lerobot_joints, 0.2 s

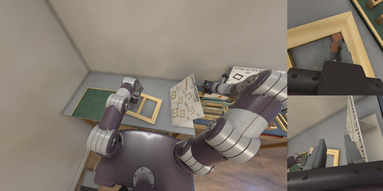R joints 35 17 29 97 -98 -46 -91, 525 -317 347, 69 39 -62, 4 -87 -50, 40. L joints -7 80 10 62 157 -62 -17, 430 221 33, -45 41 -79, 67 74 0, 22. Torso joints 878. Base. Camera 14 10 882, 55 9 -83, 15 -99 0
{"right_j1.pos": 34.6, "right_j2.pos": 16.7, "right_j3.pos": 28.8, "right_j4.pos": 96.9, "right_j5.pos": -98.2, "right_j6.pos": -45.6, "right_j7.pos": -90.7, "right_grip.pos": 42, "left_j1.pos": -7.1, "left_j2.pos": 80.0, "left_j3.pos": 9.9, "left_j4.pos": 62.1, "left_j5.pos": 156.7, "left_j6.pos": -62.2, "left_j7.pos": -17.4, "left_grip.pos": 24, "t1.pos": 877.6, "forward.pos": 0.0, "left.pos": 0.0, "turn_left.pos": 0.0}

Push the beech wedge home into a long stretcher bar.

{"right_j1.pos": 34.6, "right_j2.pos": 16.7, "right_j3.pos": 28.8, "right_j4.pos": 96.9, "right_j5.pos": -98.2, "right_j6.pos": -45.6, "right_j7.pos": -90.7, "right_grip.pos": 42, "left_j1.pos": -7.5, "left_j2.pos": 78.0, "left_j3.pos": 10.6, "left_j4.pos": 64.4, "left_j5.pos": 155.6, "left_j6.pos": -60.6, "left_j7.pos": -24.8, "left_grip.pos": 24, "t1.pos": 877.6, "forward.pos": 0.0, "left.pos": 0.0, "turn_left.pos": 0.0}
